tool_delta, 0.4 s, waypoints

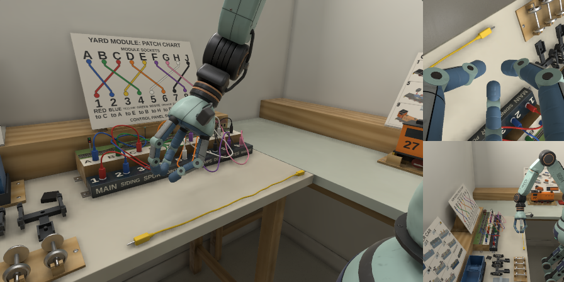R -79 210 426, -43 83 -36, -88 -30 37, 21, tips 0 -19 146, 16 9 147, -16 9 147. Base. Camera 326, 1 33 94, 100 -4 0

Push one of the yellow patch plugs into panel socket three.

R507476550494505509499t500500500i500500500m500500500 B500500500
